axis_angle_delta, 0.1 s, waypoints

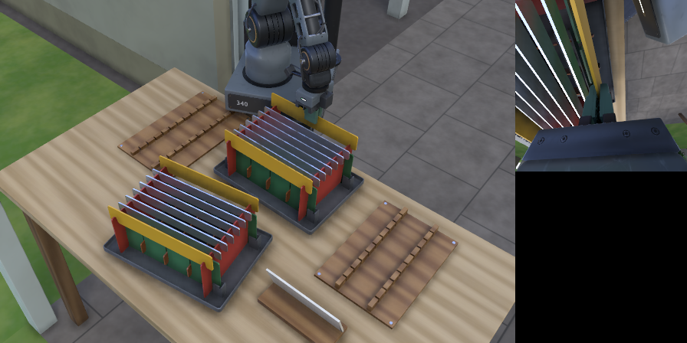R 294 184 973, 0 0 -100, -90 43 0, 3. Base. Camera 1472 341 1952, -68 -18 -71, -26 97 0

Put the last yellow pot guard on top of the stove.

position: 0.0 -0.1 -1.0; rotation: -0.98 -0.20 0.10 0.7; gripper: 1.5
base: 0.0 0.0 0.0
